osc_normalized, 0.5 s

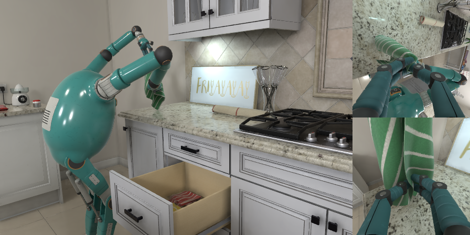R 475 -16 1074, 52 82 -25, 85 -53 1, 0, tips 0 -7 146, 12 7 147, -12 7 147. L 496 39 1288, 11 -59 -80, -3 -81 59, 0, tips 0 0 143, 12 -3 145, -12 -7 145. Base. Camera -569 -1666 1242, 58 79 -19, 80 -60 -3

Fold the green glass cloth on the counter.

[0.000, 0.000, 0.000, 0.000, 0.000, 0.000, 1.00, 0.000, 0.146, -0.092, 0.000, -0.122, -0.065, 0.000, -0.118, -0.066, 0.000, 0.000, 0.000, 0.000, 0.000, 0.000, 1.00, 0.000, 0.000, 0.000, 0.000, 0.000, 0.000, 0.000, 0.000, 0.000, 0.000, 0.000, 0.000]
